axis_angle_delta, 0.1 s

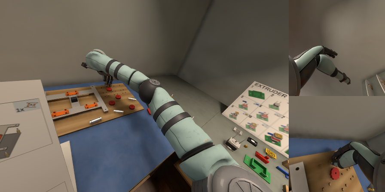R 766 -289 34, -1 0 -100, 50 -87 0, 2, tips 12 33 104, 20 46 106, 5 48 105. L 556 430 355, 69 13 -71, -70 -12 -70, 79, tips 12 7 104, 18 -85 106, 3 -85 105. Base. Head -42 20. Camera 253 -61 375, 53 -63 -57, -63 -74 24

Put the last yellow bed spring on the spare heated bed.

right position: 0.0 0.0 0.2; gripper: 0.0; thumb: 0.1 0.5 -0.2; index: -0.1 -0.4 -0.1; middle: 0.0 -0.1 0.0
left position: 0.0 0.0 0.0; gripper: 7.9; thumb: 0.0 0.0 0.0; index: 0.0 0.0 0.0; middle: 0.0 0.1 0.0
base: 0.0 0.0 0.0
